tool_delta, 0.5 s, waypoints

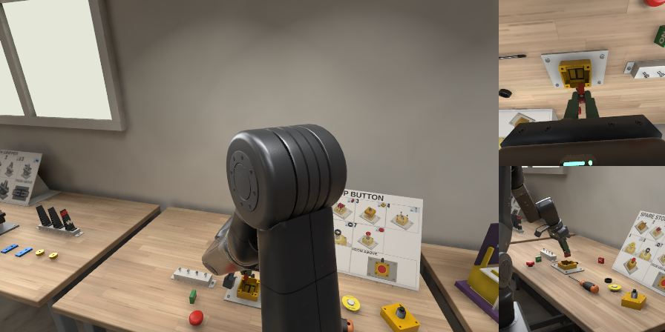R -9 555 568, 11 91 41, -97 1 23, 11. Base. Camera 639, 0 34 94, 100 0 0

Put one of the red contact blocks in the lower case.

R509500509501500503489 B500500500
